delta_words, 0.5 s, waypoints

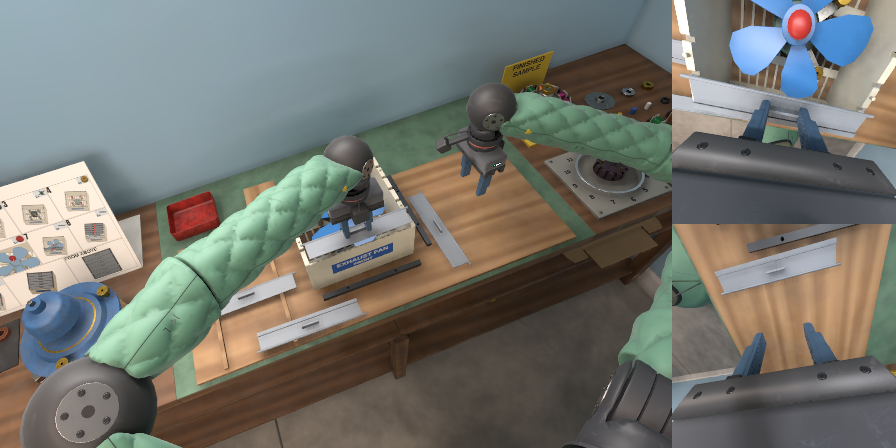R 232 727 616, 0 100 0, -36 0 93, 54. L -37 718 498, 0 100 0, 94 0 34, 39. Base. Camera 879, -9 81 58, 99 11 0

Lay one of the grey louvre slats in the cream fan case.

R right 0 L left 1 down 2 near 1 tipaway 0 close 9 B500500500
